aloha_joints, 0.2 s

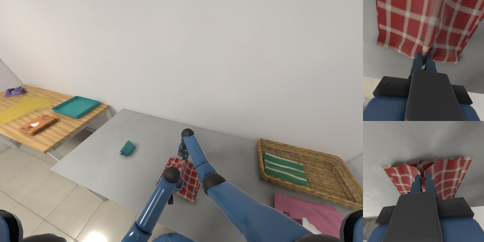R joints -18 36 58 6 -100 37, 580 -27 875, -15 5 -99, -31 -95 0, 13. L joints -32 -3 113 -2 -104 13, 384 36 875, 10 -3 -99, -31 -95 0, 12. Torso joints 723. Base. Head 0 42. Camera 114 0 1656, 74 0 -67, 0 -100 0
[-0.551, -0.049, 1.971, -0.029, -1.820, 0.229, 0.13, -0.322, 0.625, 1.005, 0.097, -1.753, 0.645, 0.14, 0.723, 0.000, 0.000, 0.000, 0.000, 0.734]

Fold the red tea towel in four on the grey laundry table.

[-0.562, -0.050, 2.014, -0.044, -1.840, 0.225, 0.07, -0.322, 0.603, 1.088, 0.090, -1.789, 0.657, 0.07, 0.723, 0.000, 0.000, 0.000, 0.000, 0.736]
